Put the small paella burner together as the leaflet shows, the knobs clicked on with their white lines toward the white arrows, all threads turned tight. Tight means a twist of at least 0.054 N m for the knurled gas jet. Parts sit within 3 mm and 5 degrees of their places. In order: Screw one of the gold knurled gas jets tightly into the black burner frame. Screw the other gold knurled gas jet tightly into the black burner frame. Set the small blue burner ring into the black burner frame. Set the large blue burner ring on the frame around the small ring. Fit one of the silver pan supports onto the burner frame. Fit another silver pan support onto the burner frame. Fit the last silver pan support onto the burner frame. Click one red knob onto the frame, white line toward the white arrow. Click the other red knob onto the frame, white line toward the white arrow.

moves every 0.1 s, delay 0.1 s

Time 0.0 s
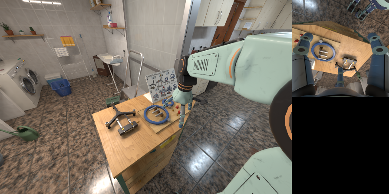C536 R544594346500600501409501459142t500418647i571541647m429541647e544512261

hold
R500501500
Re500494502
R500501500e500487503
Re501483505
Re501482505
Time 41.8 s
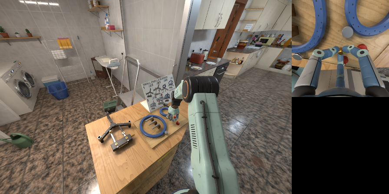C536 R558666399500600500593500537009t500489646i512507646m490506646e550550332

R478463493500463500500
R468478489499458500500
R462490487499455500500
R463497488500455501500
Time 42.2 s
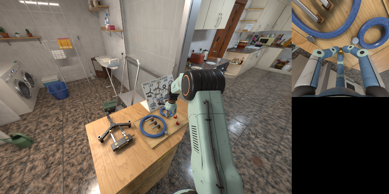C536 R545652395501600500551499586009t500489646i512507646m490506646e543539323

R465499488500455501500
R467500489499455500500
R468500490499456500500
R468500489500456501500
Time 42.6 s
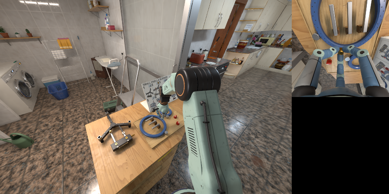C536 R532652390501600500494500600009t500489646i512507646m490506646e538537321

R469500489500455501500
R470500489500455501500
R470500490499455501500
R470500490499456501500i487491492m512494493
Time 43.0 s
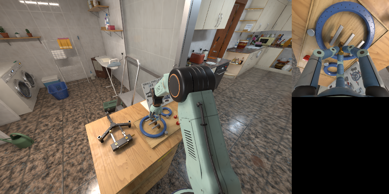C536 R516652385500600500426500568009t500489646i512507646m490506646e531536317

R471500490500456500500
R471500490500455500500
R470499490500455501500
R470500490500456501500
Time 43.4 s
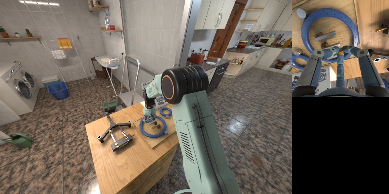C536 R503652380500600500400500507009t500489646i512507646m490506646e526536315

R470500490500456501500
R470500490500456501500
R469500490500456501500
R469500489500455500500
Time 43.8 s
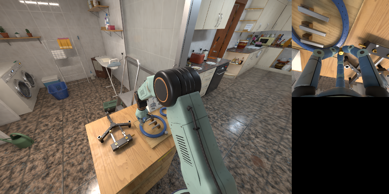C536 R490652376500600500418500443009t500489646i512507646m490506646e520536313

R468500489500455500500
R466500488500455501500
R464500488500456501500
R463501488500456501500
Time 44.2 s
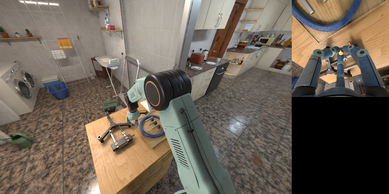C536 R477652371500600500464500407009t500489646i512507646m490506646e515537312

R460503487500456501500
R459507486500458501500
R469514489500469500500
R482517494500481500500
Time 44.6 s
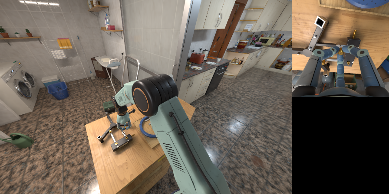C536 R459655365500600500530500405009t500489646i512507646m490506646e505542311

R493512498500491501500
hold
hold
hold
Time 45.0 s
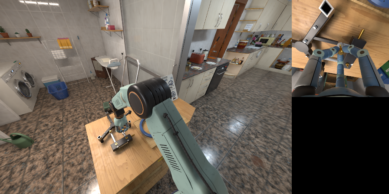C536 R457658364500600500538500407009t500489646i512507646m490506646e503544311

hold
R500502501500500500500
R500504501
R500505501
R500505501
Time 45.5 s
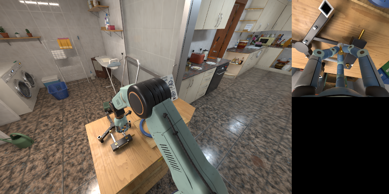C536 R457659365500600500538500407009t500489646i512507646m490506646e503544312

R500505500
R500505500
R500505500
R500505500
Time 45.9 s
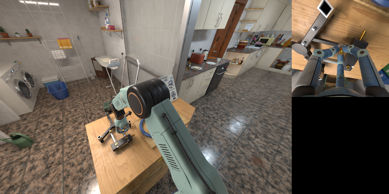C536 R457661365500600500538500407009t500489646i512507646m490506646e502545313

R500505500
R500506500
hold
R500500500t501509495i488492493m511495495
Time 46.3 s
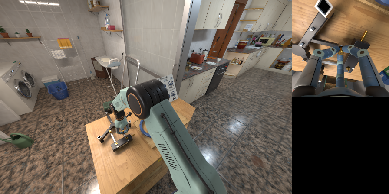C536 R457664365500600500538500407008t500489646i512507646m490506646e502546313

Rt501510495i487491492m512494494
R501500501t501510495
Rt501510495
Rt501510495
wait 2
R501500500500514500500
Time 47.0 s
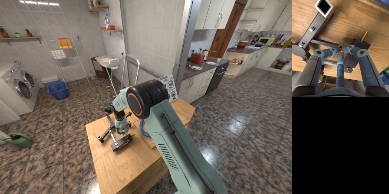C536 R457664365500600500538500407009t500489646i512507646m490506646e502546313

R501500501500536499500
R501500501500550499500
R501500500500553500500
R501500500500554500500
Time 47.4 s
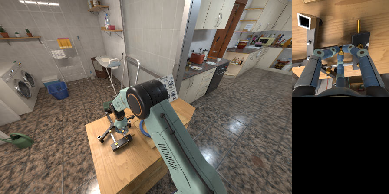C536 R457664365500600500474500403009t500489646i512507646m490507646e502546313

R500500500500554499500
R500500500500554499500
R500500500500553500500
R500500500500554500500
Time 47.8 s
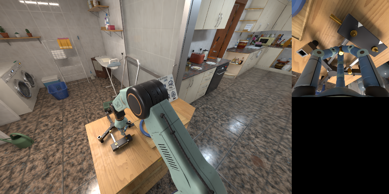C536 R457664365500600500412500453009t500489646i513507646m490506646e502546313

R500500500500554499500
R499500500500553499500
R499500500500554500500t501510495i486493493
R499500500500554500500
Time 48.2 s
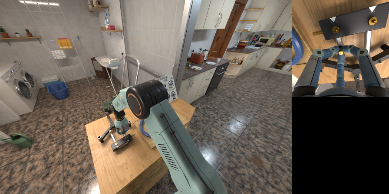C536 R457664365501600500402501522009t500488646i513506646m491506646e501547313

R499500500500554500500
R498500500500554500500
R498500501500554500500
R499500501501554500500
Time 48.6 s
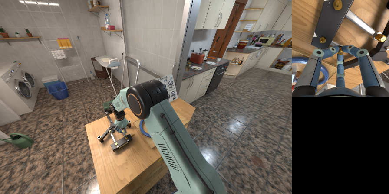C536 R457664365500600499448501586009t500488646i512506646m490506646e501547313

R499500501501554500500
R498500501500554500500
R498500502500554500500
R499500502501555500500
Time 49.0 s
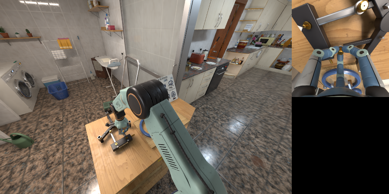C536 R457664365500600499526501596009t500488647i512506646m490505646e501547314

R499500502501554499500
R499500502500554499500
R499500502500554500500
R500500502501554500500
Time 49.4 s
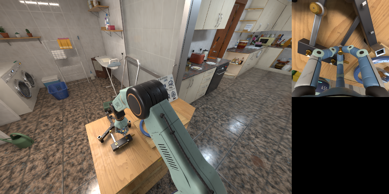C536 R457664365500600499593500537009t500488646i511507646m489505646e501547314

R500500502501554500500
R500500502501554499500
R500500502500553499500
R500500502500540500500
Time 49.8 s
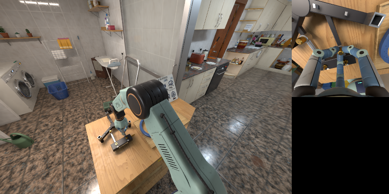C536 R457664365500600500595500468009t500488646i511507646m489506646e502547313

R501500502501518500500t501510494i487491492
hold
hold
R500500500500500500500
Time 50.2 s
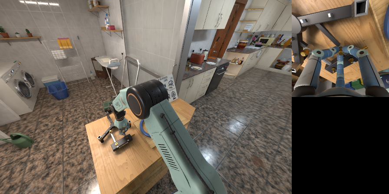C536 R457664365500600500583500444009t500489646i511507646m489506646e502547313

hold
hold
hold
hold
R501500501500497500500t500505497i493495496m507497496
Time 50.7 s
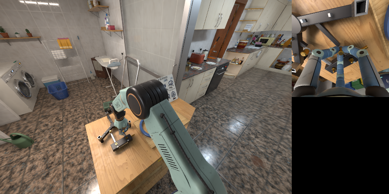C536 R457664365500600500583500444009t500489646i511507646m489506646e501546313

R501500501500492500500t500501500i499499500m501500500
R501500501500475500500t500498500i502501500m499501500
R500500501500458500500t500496500i504502500m497502500
R500501501500450500500m498503500
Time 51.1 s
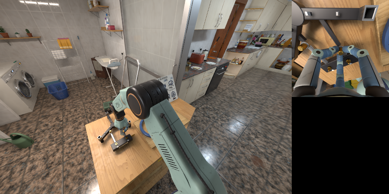C536 R457664365500600500595500468013t500486646i512508647m487506647e502546313

R500501501500448501500
R500500500500448501500t500499500m498502500
R500499500500449500500t500499500
R500500500500449500500t500499500
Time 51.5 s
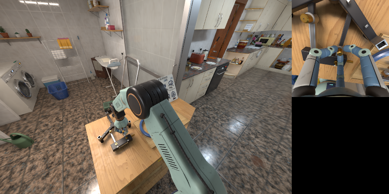C536 R457664365500600500586500552019t500483646i515509646m484509647e501547313

R500500500499448500500t500498500
R500500500499448500500i501500500
R500500500500449501500
R500500500500448501500t500499501
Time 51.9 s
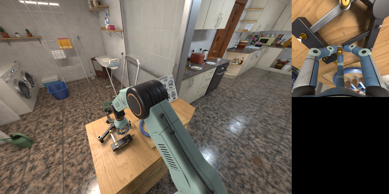C536 R457664365500600500525500597021t500482646i516509646m484509647e501547313

R500500500500448500500
R500500499500449500500
R500500499500449500500
R500500500499448500500
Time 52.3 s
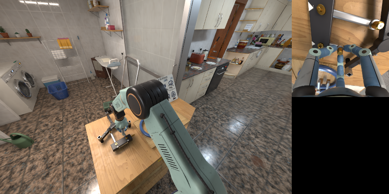C536 R457664365500600500458500591022t500481647i516509646m484509647e501546313

R500500500499449500500
R500500500500449501500
R500500500500448501500
R501500500500449500500
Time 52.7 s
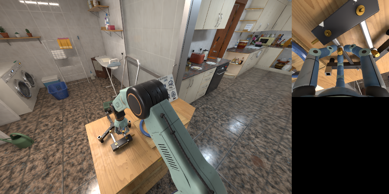C536 R457664365500600500406500535022t500481647i516509646m484509647e502546313

R500500500500449500500
R500500500500448500500
R500500500500448500500
R500500500500449500500
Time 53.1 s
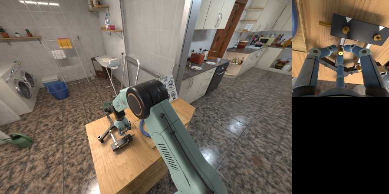C536 R457664365500600500409500459022t500481647i516509646m484509647e502546313

R500500500500449501500
R500500500500449501500
R500500500500452500500
R500500499500470500500
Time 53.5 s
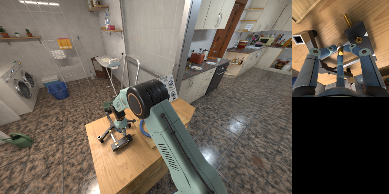C536 R457664365500600500462500407022t500481647i516509646m484509647e502546313

R500500499500489500500
hold
hold
R500500500500503500500t500506500i496498500m505497500
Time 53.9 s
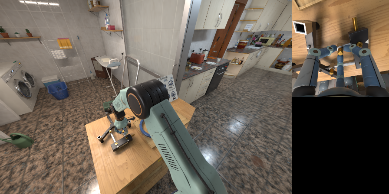C536 R457664365500600500480500402022t500481647i516509646m484509647e502546313

R500500500500505500500
R500500500500509500500t500506500i496498500m505497500
R500500500500516500500t500506500i496497500m505497500
R500500500500532500500t500501499i496497500m501499499
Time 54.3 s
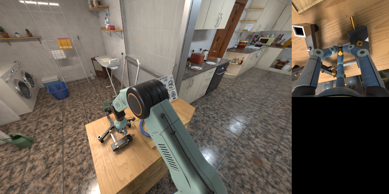C536 R457664365500600500469500405012t500486647i513508647m488507647e502546313

R500500500500546499500t500504498i497498498m504497497
R500501500500552499500t500508496i491496495m510493494
R500501500500554500500t500513494i486493491m515490491
R500500500500555500500t500514493i485492491m516490491
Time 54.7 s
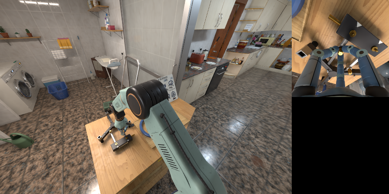C536 R457664365500600500411500455009t500488647i511506646m489507647e502546313

R500500500500555500500t500513493m515490491
R500500500500555500500
R500499500500554500500m514490491
R500500500500555499500
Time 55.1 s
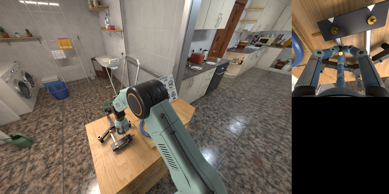C536 R457664365500600500406500535009t500488647i511506646m490507647e502546313

R500500500500555499500
R500499500500555500500
R500499500500554500500
R500500500500554500500
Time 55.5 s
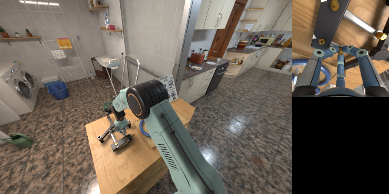C536 R457664365500600500462500593009t500488647i511506646m490507647e502547313

R499500500500555500500
R500499500500555500500
R500500501500555499500i485493491m513489491
R500500501500554499500
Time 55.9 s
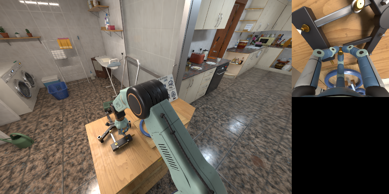C536 R457664365500600499543500590009t500488647i511506646m490507647e501547314

R500499500501554500500
R500499500501555500500
R500500500500555499500
R500500501500554499500
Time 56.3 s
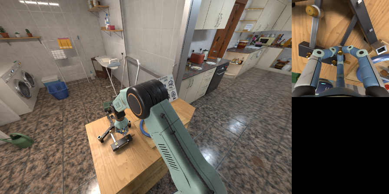C536 R457664365500600500595500530009t500488647i511507646m489506647e501547313

R500499501500554500500
R500499500501555500500
R500500500501551499500i487492492m515490491
R500500500500531499500
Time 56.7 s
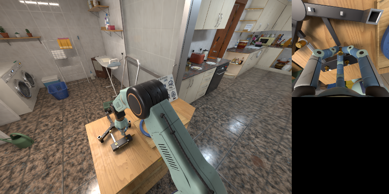C536 R457664365500600500588500453009t500488647i510507646m489506647e501547313

R500499500500512500500
hold
hold
hold
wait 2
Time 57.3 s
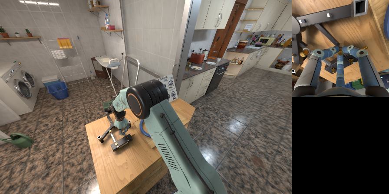C536 R457664365500600500583500444009t500488647i511507646m489506647e502547313

Ri488491492
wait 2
R500499500500498500500t500506497i493495496m508495496
R500499500500492500500t500501500i499500500m501500500
R500499500500475500500t500498500i502501500m498501500
R500499500500458500500t500496500i503502500m496502500
